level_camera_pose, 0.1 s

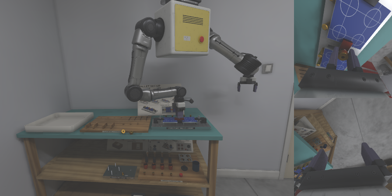R 781 191 1085, -1 100 0, 93 1 -37, 94. L 218 330 949, 0 100 0, 12 0 -99, 27. Base. Camera 1228, -1 20 98, 100 4 0
R695548521499600500593501463094 L554583487500600500512500401027 B500500500

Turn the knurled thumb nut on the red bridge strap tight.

L555582487500600500463500407000
